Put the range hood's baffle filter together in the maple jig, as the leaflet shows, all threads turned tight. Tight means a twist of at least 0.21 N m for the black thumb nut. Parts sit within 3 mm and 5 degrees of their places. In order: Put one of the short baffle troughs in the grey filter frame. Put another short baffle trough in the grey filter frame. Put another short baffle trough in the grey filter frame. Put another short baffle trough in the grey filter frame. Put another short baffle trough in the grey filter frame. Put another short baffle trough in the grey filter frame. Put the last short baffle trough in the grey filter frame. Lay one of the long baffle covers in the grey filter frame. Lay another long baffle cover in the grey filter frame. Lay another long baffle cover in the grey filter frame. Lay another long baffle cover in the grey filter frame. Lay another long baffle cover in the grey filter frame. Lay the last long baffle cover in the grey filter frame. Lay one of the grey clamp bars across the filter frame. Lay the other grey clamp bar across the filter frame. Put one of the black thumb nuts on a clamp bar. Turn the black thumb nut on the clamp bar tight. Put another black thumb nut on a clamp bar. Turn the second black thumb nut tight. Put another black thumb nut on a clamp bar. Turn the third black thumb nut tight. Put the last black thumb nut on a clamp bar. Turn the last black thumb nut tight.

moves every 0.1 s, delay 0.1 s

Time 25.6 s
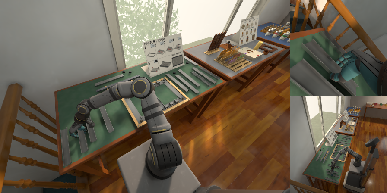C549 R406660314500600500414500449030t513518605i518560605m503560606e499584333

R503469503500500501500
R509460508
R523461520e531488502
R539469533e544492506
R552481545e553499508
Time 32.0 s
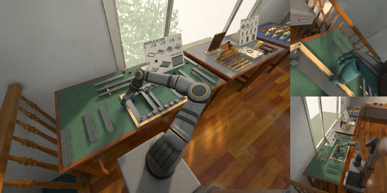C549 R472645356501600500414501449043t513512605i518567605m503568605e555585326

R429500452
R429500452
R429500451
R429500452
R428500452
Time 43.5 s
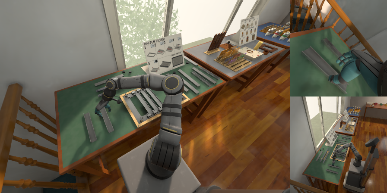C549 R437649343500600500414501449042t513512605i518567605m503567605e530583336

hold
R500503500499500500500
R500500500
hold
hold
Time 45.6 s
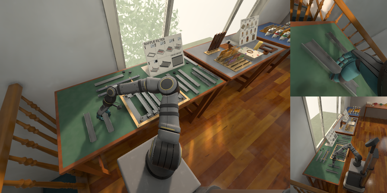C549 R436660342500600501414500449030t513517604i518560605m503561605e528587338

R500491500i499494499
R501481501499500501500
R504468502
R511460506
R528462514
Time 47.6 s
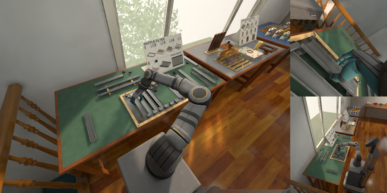C549 R487652367499600500414499449030t513518604i517560605m503561605e559591326

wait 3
R499500500500499499500
R499502500499499498500
R499505500
R500507500
R500510500
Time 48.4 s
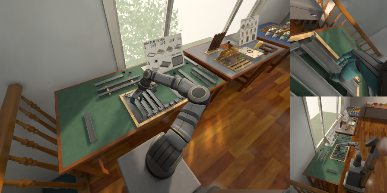C549 R487653367501600499414500449030t513518604i517560605m503561605e558591327

R500512500
R500512500
R500510500
R500508500
R500506500t500507499i500496499
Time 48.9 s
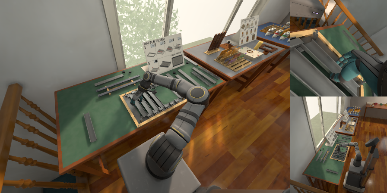C549 R487657367501600499414500449030t513518604i517560605m503561605e558593327

Rt500502500i500498500m500499500
R499502500t500499500i500501500m500501500
Rt500499500i500501500m500502500
Rt500498500i500502500m500502500
R500500500t500499500
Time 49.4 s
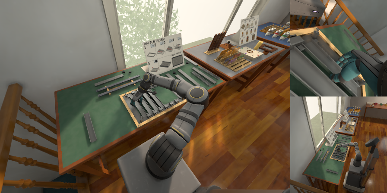C549 R487659367501600499414500449033t513516605i517562605m503562605e558593328

hold
hold
R500491500t500499500
R499482500t500497500i500502500m500502500
R494470497t500495500i500505500m500504500
R486463493t500496500i500504500
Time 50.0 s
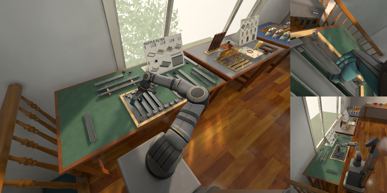C549 R487656367501600499414500449037t512514605i518563605m503564605e558593327

R470465484t500498500
R453473475e485484503
R440484468500500501500e479487508
R432492464e472489512
R430497462e466490514
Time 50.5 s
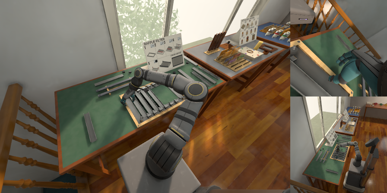C549 R472645359501600499414500449043t512511605i518567605m503567605e554586328

R428499461e461490515
R428500461501500501500e456491514
R428500461e452492513
R428500461e448493511
R428500462e444495508
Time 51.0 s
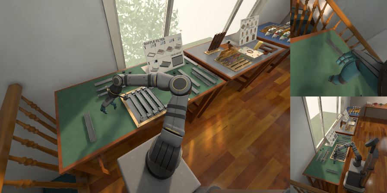C549 R444645344501600500414501449043t512511605i518567605m503567605e538582333

R431501463500501501500e443497505
R435504465
R446509471
R457515477
R473519486
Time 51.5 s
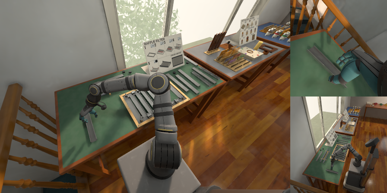C549 R417647330501600500414500449043t512511605i518567605m503567605e513581335

R486519493
R495514498
hold
hold
hold
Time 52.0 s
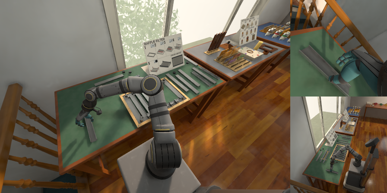C549 R413652328500600500414500449043t512511605i518567605m503567605e509583336

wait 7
R501502500
R501507500
R501512501
R501516501
R500516500
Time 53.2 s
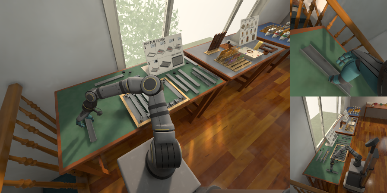C549 R414655328500600500414500449043t512511605i518567605m503567605e509585336

R500514500t500504500i500497500m500497500
R501511500t500506500i500495500m500495500
R501507500i500495500
Rt500505500i500495500m500495500
Rt500505500i500495500m500495500
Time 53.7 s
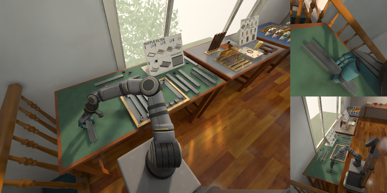C549 R414660328500600500414500449033t512516605i518562605m503562605e508586337

Rt501500500i500499500m500498500
Rt501504499i500498499m500500499
R500501501t501509498i500495499m500499499
Rt501511498i500494499
Rt500510498m500497500
R500498500i500493499
R500491500
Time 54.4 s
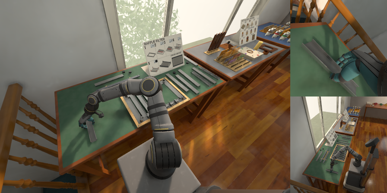C549 R413660328500600500414500449030t513518604i518560605m503561605e508587337

R500482501
R503468505501503500500
R509459512501509500500
R521461528500522500500
R533470545500535500500
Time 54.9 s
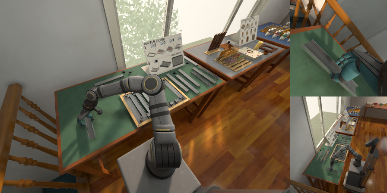C549 R416649331500600501410500457030t512518604i518560606m503561605e513579334

R544482558500545500500e539461474
R550491564500550500500e533461468
R554497565500553500500
R556499563500554500500
R558499560500554500500
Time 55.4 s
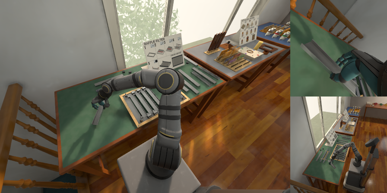C549 R432645352501600500401500514030t512518604i518560606m503561605e523567325

R560499557500554500500
R563498553501554500500
R565498549501555500500
R568496544501555500500
R570495539502555501500
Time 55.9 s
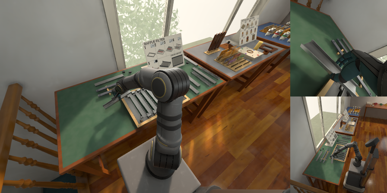C549 R456645374501600499437501578030t512518604i518560606m503561605e518555308

R572495535502554501500
R575496530502554500500
R578497525501555499500
R580498522501555499500
R582498518501555499500
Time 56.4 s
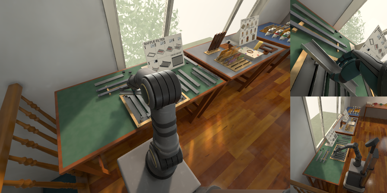C549 R488644387499600500514500599030t512518604i518560606m503561605e510552301

R584499514500554499500
R583501511500553498500e502506517
R579504508500550498500
R568509506500543498500
R554515504500534499500
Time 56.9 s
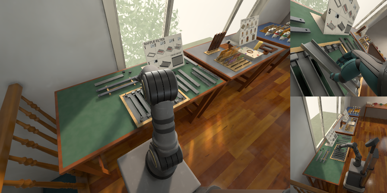C549 R520645392499600501574500567030t512518604i518560606m503561605e511555307

R535519502500522499500
R520519501500512499500
R508514500
hold
Rt502509499m500496499
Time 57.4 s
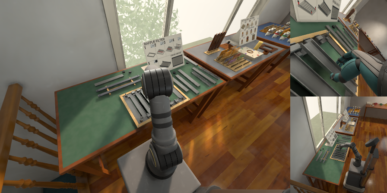C549 R529651392500600501586499551030t512518604i518560606m503561605e510558312

R500501500
hold
hold
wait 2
R501501500499500500500
R502502500498499500500
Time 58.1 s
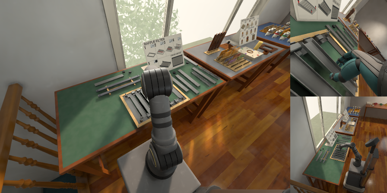C549 R529652392500600501586499551030t513518605i518560606m503560605e510558313

R502505500t500510498
R501507501
R500510501
R500512500
R500512500
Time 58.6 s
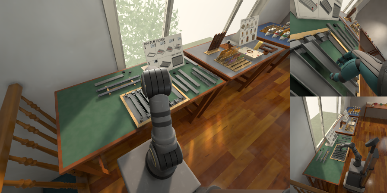C549 R529654392500600499586500552030t513518605i518560606m503560605e510559314

R500510500
R500508500
R500506500t500507499i499495499m500498499
Rt500502500i500498500m500499500
R500502500t500499500i500501500m500501500
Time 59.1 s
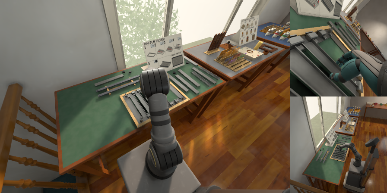C549 R529658392501600499586500552030t513517605i518560606m503560605e509561316

Rt500499500i500501500
Rt500498500i500502500m500502500
Rt500498500i500502500m500503500
Rm500502500
Rt500498500
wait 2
Rt500498500
Rt500497500
hold
R499500500
hold
Rt500497500
hold
Rt500496500
hold
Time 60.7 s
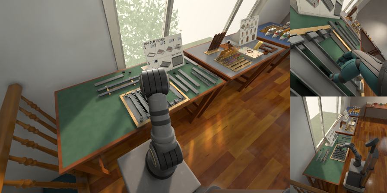C549 R529659392500600499586500552035t513515604i518563606m503564605e508561316

Rt501495500
R500496500
R500489500
R502478501t500491500i500505500m500504500
R506468503i500504500
R517465510t499494500
R532469518t500502500m500501500
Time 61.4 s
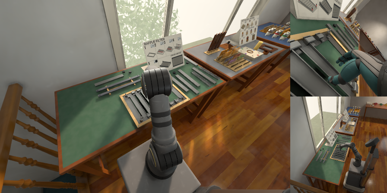C549 R531650393500600499586500552047t513507604i518567606m503567605e511558313

R547478527500499500500t500504500
R557487533
R563494536501498500500
R565497537
R564499536
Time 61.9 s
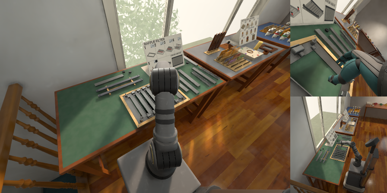C549 R552644405500600499585500553044t513511604i518567606m503567605e518562320

R561499534501499500500
R555500530
R547500526501499500500
R537500520
R527500515
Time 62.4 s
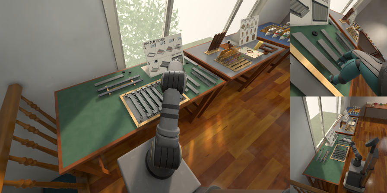C549 R571644416500600499584500554044t513511604i518567606m503567605e528571328

R518500510
hold
hold
R501499501
hold
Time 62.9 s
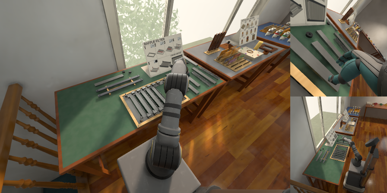C549 R577645419500600500584500554044t513511604i518567606m503567605e532576331

hold
B500498500
B500490500
B500480500
B500469500
B500459500
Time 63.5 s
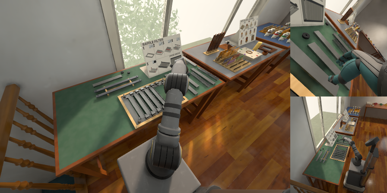C549 R577644419500600500584500554044t513511604i518567606m503567605e533576331

B500450499
B500444499
B500438500
B500434500
B499432499
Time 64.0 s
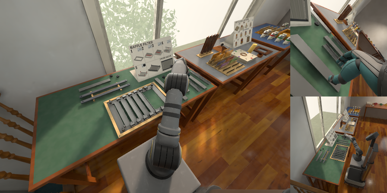C549 R577644419500600500584500554044t513511604i518567606m503567605e529576329

B499433499
B500434500
B500438500
B500443499
B500449499
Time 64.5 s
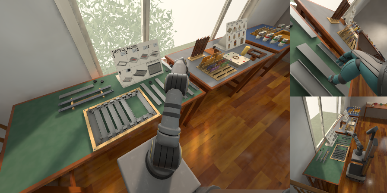C549 R577645419500600500584500554044t513511604i518567606m503567605e529576329

B500457500
B500467500
B500477500
B500487500
hold
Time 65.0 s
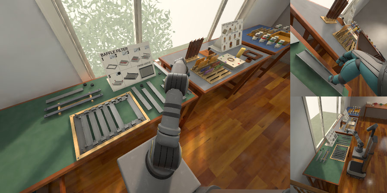C549 R577645419500600500584500554044t513511604i518567606m503567605e531576330

hold
hold
hold
hold
R497503500
R494508500500499500500
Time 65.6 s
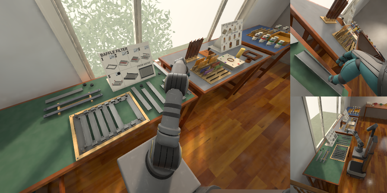C549 R577644419500600500584500554044t513511604i518567606m503567605e532576331

R494516500
R495522500
R497524500
R499523500
R500521500
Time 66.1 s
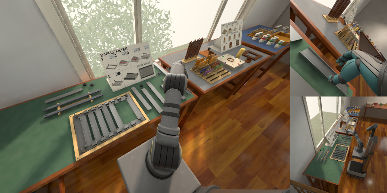C549 R575651419500600500584500555044t513511604i518567606m503567605e531578333

R500520500
R500518500
R500515500t500503500i500497500m500497500
R500511500t500505500i500495500m500495500
R499508500i500495500m500495500
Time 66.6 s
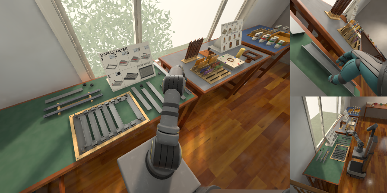C549 R575658419500600500584500555043t513511604i518566606m503567605e531581334

Rt500504500i500494500m500495500
Rt499504500i500493500m500495500
R500501500t499504500i500493500m500495500
Rt499500500i500497500m500499500
Rt501505499i500496499m500499499
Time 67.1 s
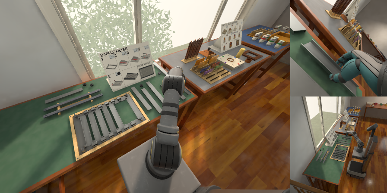C549 R575660419500600500584500555031t513516605i518559606m503560606e531582335

Rt501510498i500494498m500498499
R500499500t501512498i500494498
R500492500t501512498i499493498m500497499
R499482500500499500500t501511498
R496469498
R491460495i500492498
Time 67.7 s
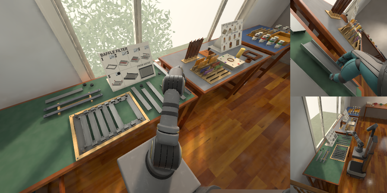C549 R575659419500600500583500555030t513516604i517558606m503559605e531581334

R475461486499500500500
R458468476
R444479467499501500500
R436489462500501500500
R432496459
